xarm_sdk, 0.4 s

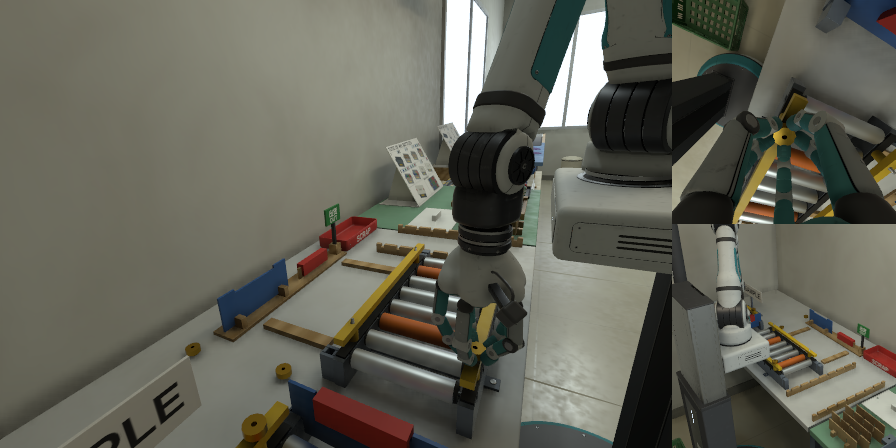R 242 330 105, 0 0 -100, 87 -49 0, 21, tips 0 -17 147, 18 -6 146, 12 15 147, -11 15 146, -18 -6 146. Base. Camera 192 740 421, 51 -80 -31, -85 -51 -8
arm.set_servo_cartesian([241.9, 330.1, 104.5, 179.8, -0.1, 60.4])
arm.set_gripper_position(112)
arm.move_thumb(0.0, -17.2, 146.7)
arm.move_index(17.9, -5.9, 146.4)
arm.move_middle(11.9, 15.1, 147.0)
arm.move_ring(-11.1, 15.2, 146.4)
arm.move_little(-17.7, -5.9, 146.2)
base.move(0.0, 0.0, 0.0)

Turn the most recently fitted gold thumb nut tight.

arm.set_servo_cartesian([242.7, 330.6, 104.7, 179.9, -0.1, 10.1])
arm.set_gripper_position(31)
arm.move_thumb(0.0, -3.3, 139.1)
arm.move_index(0.1, -0.8, 136.4)
arm.move_middle(-1.8, 0.9, 136.0)
arm.move_ring(-0.3, -0.4, 135.8)
arm.move_little(-1.2, -0.7, 136.2)
base.move(0.1, 0.0, 0.0)
